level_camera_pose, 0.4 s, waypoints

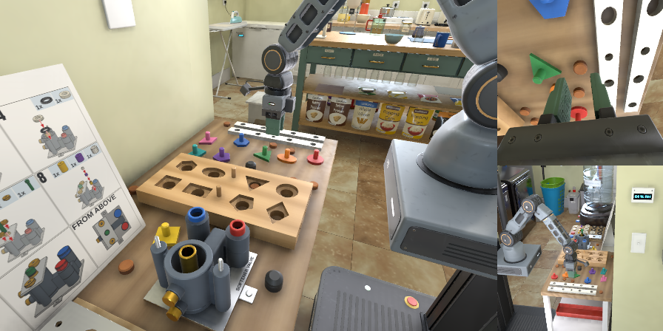R 80 316 693, 0 100 0, 37 0 93, 29. Base. Camera 380, 1 54 84, 100 -2 0
R520579423500600500537500593029 B500500500

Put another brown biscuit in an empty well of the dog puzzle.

R520591423500600500537500593029
